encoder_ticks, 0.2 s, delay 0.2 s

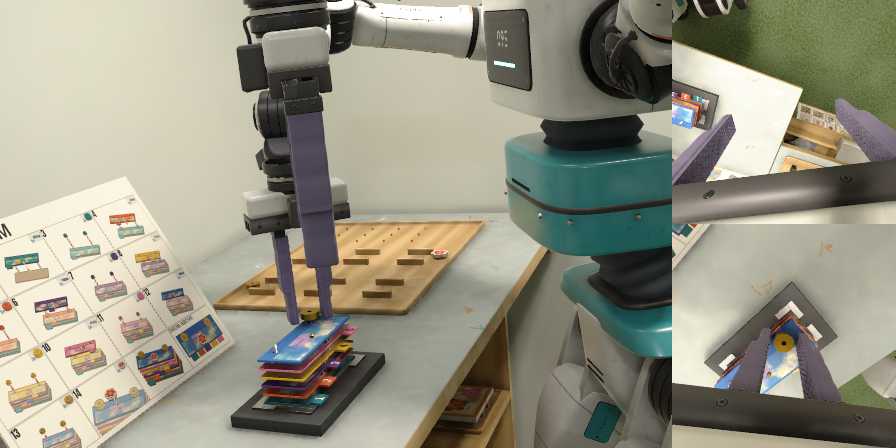R joints 103 3 -114 86 -74 69 155, 438 30 94, 0 0 -100, -98 -20 0, 34. L joints -24 124 29 97 121 -87 22, 426 397 290, 0 0 -100, 0 100 0, 128. Torso joints 350. Base. Camera 447 1102 462, -5 -97 -23, -99 8 -11
3220,2083,753,3021,1205,2831,3813,34,1771,3462,2381,3148,3421,1057,2295,128,350,0,0,2048

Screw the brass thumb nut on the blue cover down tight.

3191,2100,798,3022,1170,2866,3287,34,1771,3462,2381,3148,3421,1057,2295,128,350,0,0,2048
